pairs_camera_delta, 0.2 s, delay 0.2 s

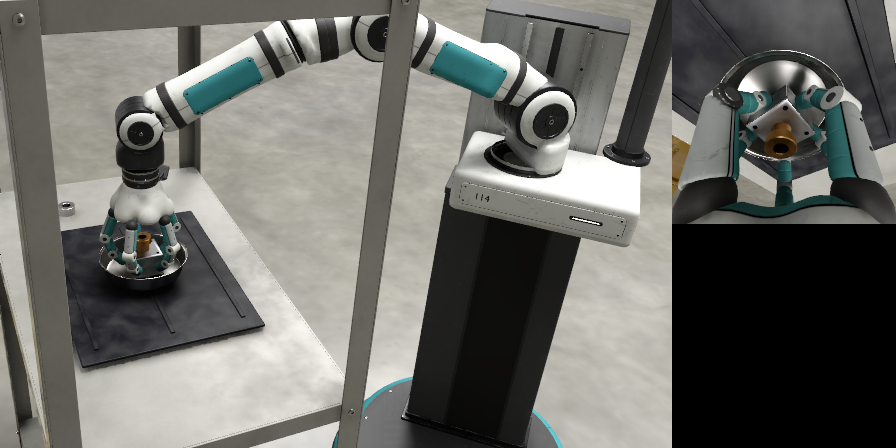R -332 57 1403, -9 86 51, 44 49 -75, 55, tips 0 -37 146, 32 -11 146, 20 28 145, -19 28 145, -33 -11 146. Camera 1698, 9 -86 -51

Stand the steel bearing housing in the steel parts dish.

position x=+0 y=+1 z=+1 rotation rx=-0.1 ry=+0.0 rz=+0.0 grip=+4 thumb thumb_x=+0 thumb_y=-1 thumb_z=+0 index index_x=+2 index_y=-1 index_z=+0 middle middle_x=+1 middle_y=+2 middle_z=+0 ring ring_x=-1 ring_y=+2 ring_z=+0 little little_x=-1 little_y=+0 little_z=+0
